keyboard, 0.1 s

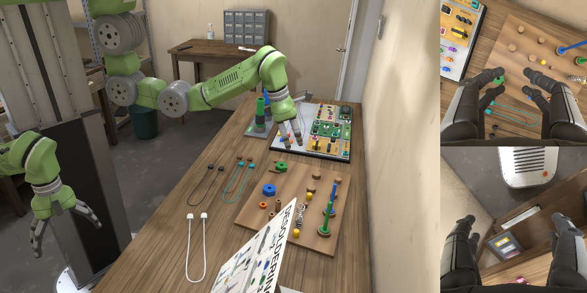R -414 586 555, 0 100 0, 78 0 63, 126, tips 18 -74 147, 18 74 147, -18 74 147, -18 -74 147. L 210 464 808, 34 94 0, -3 1 -100, 31, tips 19 23 147, 18 -23 147, -18 -23 147, -18 24 146. Base. Camera 1427, -1 51 86, 100 3 0

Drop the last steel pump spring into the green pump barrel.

L> f3 s24 e2
